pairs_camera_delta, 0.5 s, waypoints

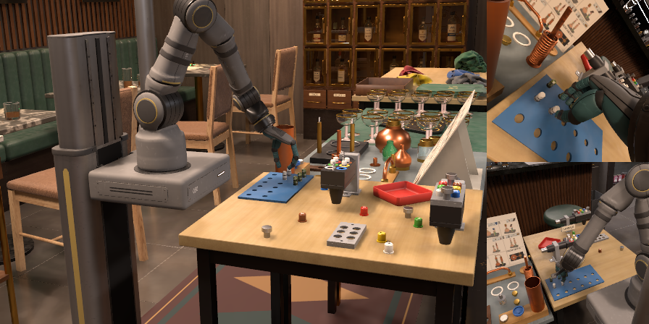R 117 7 1710, 3 97 26, 92 7 -37, 21, tips 12 23 105, 20 56 106, 5 56 106. Base. Camera 488, -3 -97 -25

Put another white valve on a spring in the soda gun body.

position x=+0 y=+20 z=+6 rotation rx=+0.0 ry=+0.4 rz=+0.0 grip=-1 thumb thumb_x=+0 thumb_y=+0 thumb_z=+0 index index_x=+0 index_y=+0 index_z=+0 middle middle_x=+0 middle_y=+0 middle_z=+0 | base forward=+0 left=+0 turn_left=+0.0
